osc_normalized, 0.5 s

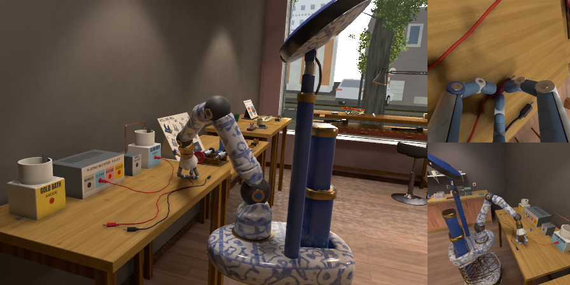R 334 -384 865, -9 -51 -86, -93 -27 25, 14, tips 0 -13 132, 16 9 132, -11 8 133. Base. Camera 207 1230 1374, 1 -98 -20, -100 -2 4

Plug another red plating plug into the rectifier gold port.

[0.000, 0.001, -0.001, 0.007, 0.001, 0.000, 1.00, 0.000, 0.004, -0.006, -0.028, -0.015, -0.016, 0.018, -0.005, -0.017, 0.000, 0.000, 0.000]
